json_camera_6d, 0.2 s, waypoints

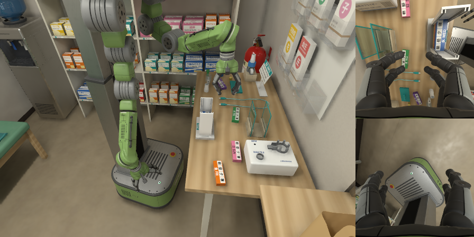R -164 328 1140, 27 61 75, -79 58 -19, 126, tips 18 -74 147, 18 74 147, -18 74 147, -18 -74 147. L 224 -128 967, 11 83 54, -98 -1 21, 44, tips 18 30 146, 18 -30 146, -18 -30 146, -18 30 146. Base. Camera 1508, -3 -75 -66
{"right": {"position": [-0.164, 0.328, 1.140], "rotation": [0.547, 0.542, -0.637, -0.794, 0.578, -0.190], "gripper": 0.126, "thumb": [0.018, -0.074, 0.147], "index": [0.018, 0.074, 0.147], "middle": [-0.018, 0.074, 0.147], "ring": [-0.018, -0.074, 0.147]}, "left": {"position": [0.224, -0.128, 0.967], "rotation": [-0.183, 0.554, -0.812, -0.977, -0.008, 0.214], "gripper": 0.044, "thumb": [0.018, 0.030, 0.146], "index": [0.018, -0.030, 0.146], "middle": [-0.018, -0.030, 0.146], "ring": [-0.018, 0.030, 0.146]}, "base": [0.000, 0.000, 0.000]}

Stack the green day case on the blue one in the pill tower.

{"right": {"position": [-0.164, 0.328, 1.140], "rotation": [0.547, 0.542, -0.638, -0.794, 0.578, -0.190], "gripper": 0.126, "thumb": [0.018, -0.074, 0.147], "index": [0.018, 0.074, 0.147], "middle": [-0.018, 0.074, 0.147], "ring": [-0.018, -0.074, 0.147]}, "left": {"position": [0.274, -0.130, 1.007], "rotation": [-0.227, 0.586, -0.778, -0.965, -0.025, 0.262], "gripper": 0.044, "thumb": [0.018, 0.030, 0.146], "index": [0.018, -0.029, 0.146], "middle": [-0.018, -0.030, 0.146], "ring": [-0.018, 0.030, 0.146]}, "base": [0.000, 0.000, 0.000]}
